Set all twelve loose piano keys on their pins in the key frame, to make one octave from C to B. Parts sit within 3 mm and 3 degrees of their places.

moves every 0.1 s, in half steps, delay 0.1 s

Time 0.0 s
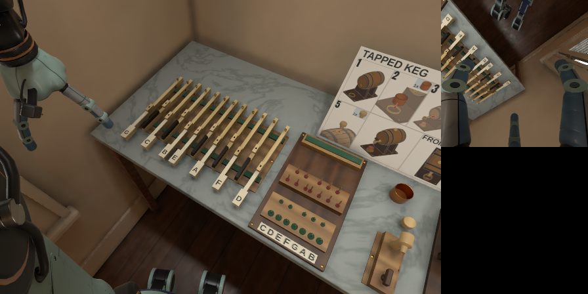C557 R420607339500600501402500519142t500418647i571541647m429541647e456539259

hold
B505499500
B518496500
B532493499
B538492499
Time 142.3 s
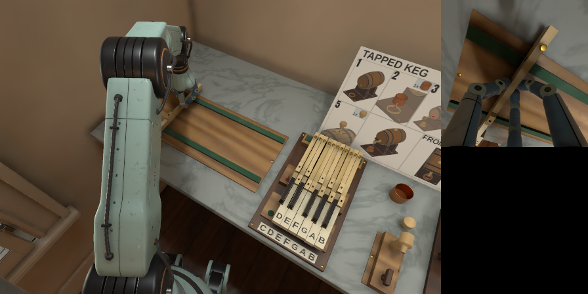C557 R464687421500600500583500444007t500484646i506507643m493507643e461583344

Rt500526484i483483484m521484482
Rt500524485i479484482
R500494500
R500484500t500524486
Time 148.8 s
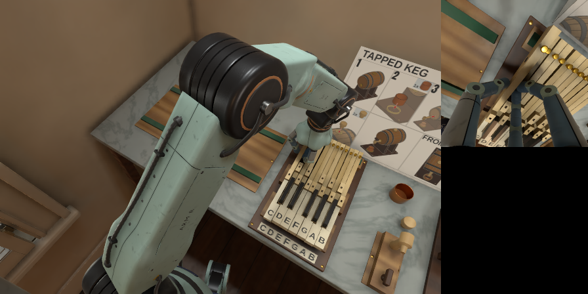C557 R558678356499600505585503447012t500481646i507509643m492509643e500564312

Rt500496500i510502503m491502503
Rt500499500i508501502m493501502
Rm494501502
R500502500m494501502
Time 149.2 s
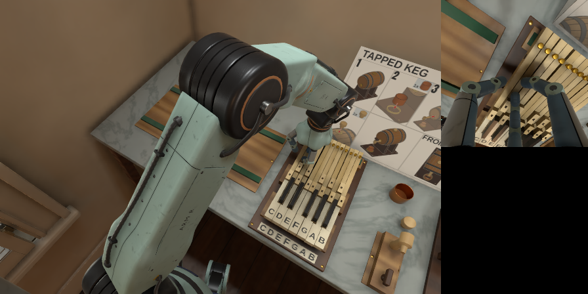C557 R558677356499600505585503447027t500476646i518511646m484511645e500564312

Rm494502502
Rm494502502
Rm494502502
R500494500t500502499i498499499m500499500
R500478500t500507498i492495497m507496498
R501452497t500505498i494496497m507496497
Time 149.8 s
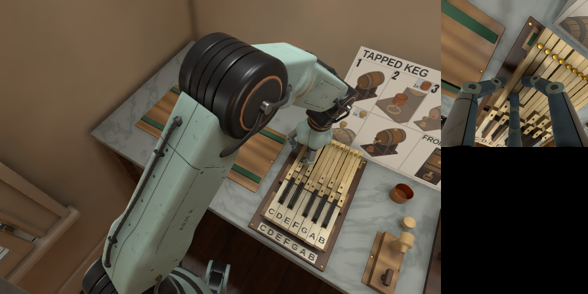C557 R558676357499600505585503447029t500477646i519511646m480511646e499563311

R503424497t500496500i503501500m498502500
R508406493498500501500t500486502i514508503m486508502
R515398489496502501500t500483502i517510503m483510503
R521400485496504499500
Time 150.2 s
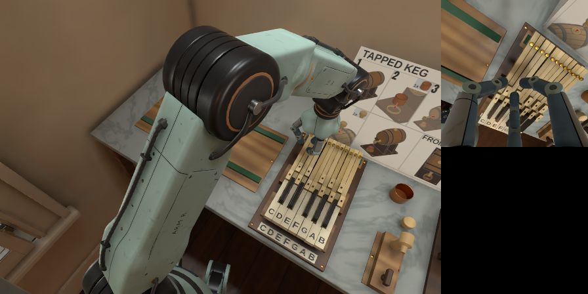C557 R559662356500600504585503447028t500476646i519510645m482511645e496559308

R524404482494502500500
R521420485494502500500
R516448491
R509472495
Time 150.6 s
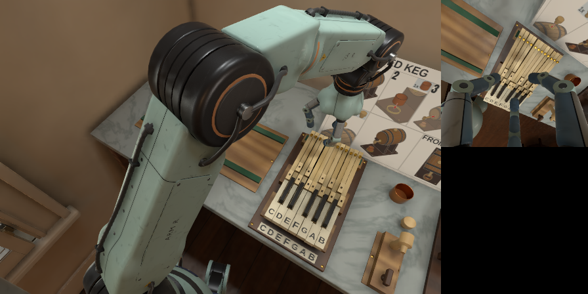C557 R563640352500600501583500445056t500464647i531518647m469518647e494556303

R503488497
hold
hold
hold
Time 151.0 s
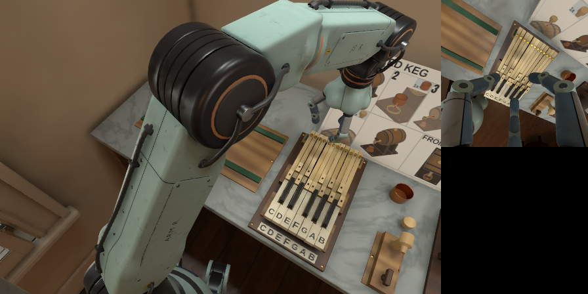C557 R564638351500600500583500445056t500464647i531518647m469518647e494555303

hold
hold
hold
hold
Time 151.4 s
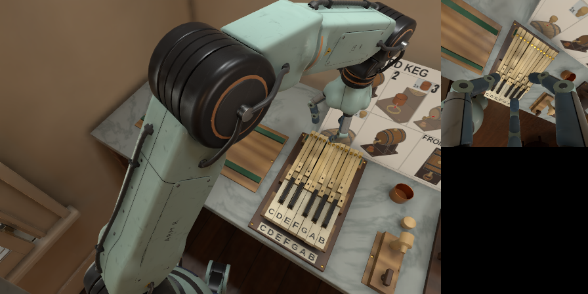C557 R564638351500600500583500445056t500464647i531518647m469518647e494556303

hold
hold
hold
hold
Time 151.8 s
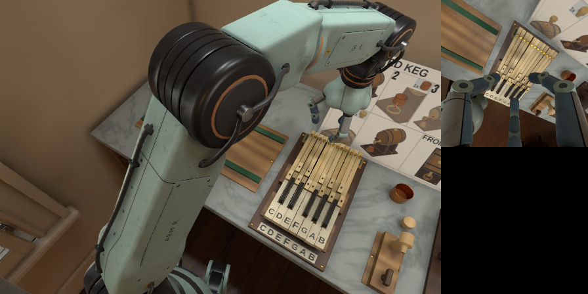C557 R564638351500600500583500445056t500464647i531518647m469518647e494556303

done
